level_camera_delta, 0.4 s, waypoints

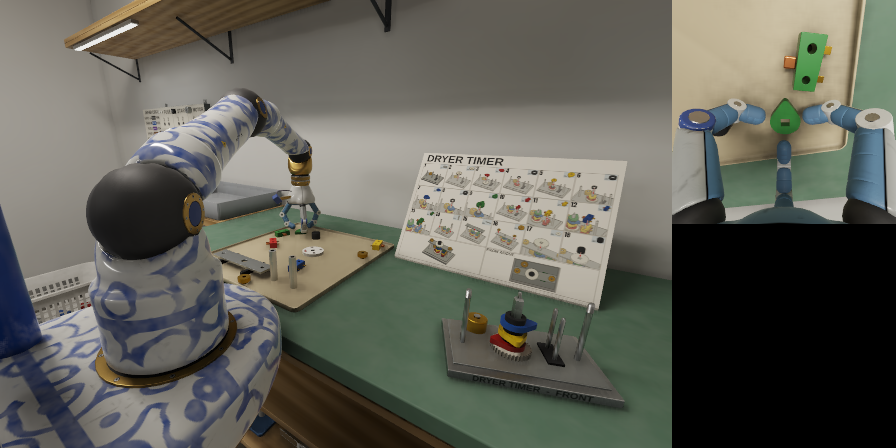R -111 305 957, -1 100 0, -22 -1 97, 45, tips 0 -31 133, 27 15 133, -27 15 133. Base. Camera 320, 0 29 96, 100 0 0

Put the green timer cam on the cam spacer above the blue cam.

R500514499500500500500t500501500i500500500m501499500 B500500500
